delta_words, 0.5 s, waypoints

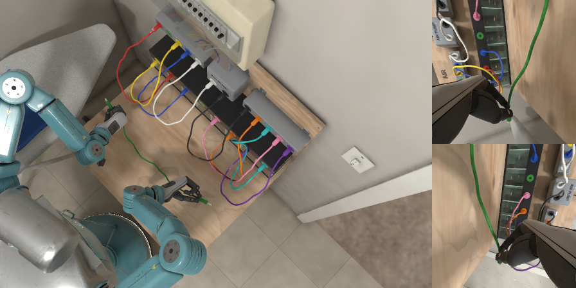R -62 1391 158, 69 61 -39, 50 -3 86, 0, tips 14 40 125, 16 57 126, 7 44 67. L -356 1387 458, -36 62 70, -87 4 -49, 0, tips 15 -39 125, 16 -56 127, 7 -44 67. Base. Camera 1486, 0 97 24, 100 0 0

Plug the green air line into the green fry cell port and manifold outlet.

R left 28 up 47 away 49 tipnear 1 ccw 19 open 1t502509497i502491497m500500500 L right 18 up 75 away 18 cw 21 tipright 1t502492497i502512496m500500500 B500500500
